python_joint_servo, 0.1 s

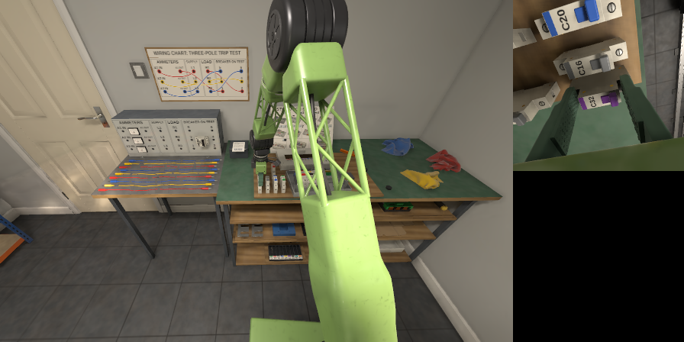R joints -18 36 113 0 31 103, 741 219 63, 0 0 -100, -100 -7 0, 53. Torso joints 581. Base. Head 3 38. Camera 26 200 694, 78 4 -62, 6 -100 0
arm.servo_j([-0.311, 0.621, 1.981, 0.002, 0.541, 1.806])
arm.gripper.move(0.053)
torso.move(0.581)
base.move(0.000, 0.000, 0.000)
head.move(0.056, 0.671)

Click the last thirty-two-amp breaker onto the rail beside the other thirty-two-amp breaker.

arm.gripper.move(0.030)
